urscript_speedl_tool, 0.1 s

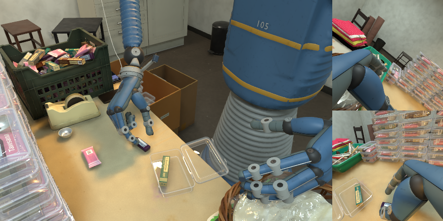R -93 641 705, 43 79 -43, -71 1 -71, 24, tips 27 40 198, 32 110 200, 7 70 120, -18 65 106. L 210 442 435, -85 40 35, 36 -4 93, 154, tips 26 17 196, 37 -167 199, 7 -168 200, -22 -169 194. Camera 703, 0 60 80, 100 0 0

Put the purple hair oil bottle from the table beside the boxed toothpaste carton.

speedl(in_tool([-0.020, -0.001, 0.080, 0.00, 0.00, 0.00]), a=5) # right
rq_move(214) # right
set_thumb([0.000, 0.000, 0.000]) # right
set_index([0.000, 0.000, 0.000]) # right
set_middle([0.000, 0.000, 0.000]) # right
set_ring([0.000, 0.000, 0.000]) # right
speedl(in_tool([0.000, 0.000, 0.000, 0.00, 0.00, 0.00]), a=5) # left
rq_move(0) # left
set_thumb([0.000, 0.000, 0.000]) # left
set_index([0.000, 0.000, 0.000]) # left
set_middle([0.000, 0.000, 0.000]) # left
set_ring([0.000, 0.000, 0.000]) # left
